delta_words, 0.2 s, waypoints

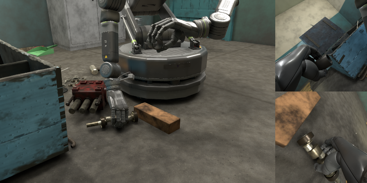R -96 494 870, -22 97 4, 54 15 -83, 40, tips 15 19 125, 21 76 125, 4 73 125, -12 74 122, -28 75 109. L 58 147 765, -71 65 -25, 66 75 7, 31, tips 16 -27 124, 21 -73 125, 4 -73 125, -12 -68 122, -28 -70 109. Camera 514, -1 38 93, 100 2 0

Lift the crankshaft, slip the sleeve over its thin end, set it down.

R left 1 down 1 away 2 tipaway 1 tipleft 1 close 8t500504500i500495500m500495500r500495500l500495500 L up 1 near 1 tipaway 0 close 15t502480494i499511497m500507498r500500500l500500500
